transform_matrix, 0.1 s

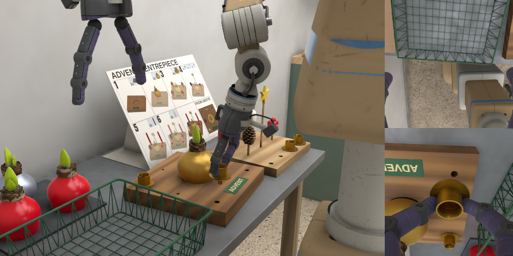R 303 -82 114, 26 0 -97, 0 100 0, 22, tips 0 -19 145, 0 20 146. L 372 173 337, 0 0 -100, 0 -100 0, 126, tips 0 75 146, 0 -74 147. Base. Camera -11 650 464, 44 -84 -31, -89 -46 0
right matrix: -0.966 -0.002 0.260 0.303 -0.003 1.000 -0.002 -0.082 -0.260 -0.003 -0.966 0.114; gripper: 0.022; thumb: 0.000 -0.019 0.145; index: 0.000 0.020 0.146
left matrix: 1.000 0.000 -0.002 0.372 0.000 -1.000 0.000 0.173 -0.002 0.000 -1.000 0.337; gripper: 0.126; thumb: 0.000 0.075 0.146; index: 0.000 -0.074 0.147
base: 0.000 0.000 0.000

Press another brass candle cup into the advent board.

right matrix: -0.965 -0.005 0.261 0.304 -0.004 1.000 0.004 -0.073 -0.261 0.002 -0.965 0.112; gripper: 0.007; thumb: 0.000 0.001 0.137; index: 0.000 -0.009 0.133
left matrix: 1.000 0.000 -0.001 0.372 0.000 -1.000 0.000 0.173 -0.001 0.000 -1.000 0.337
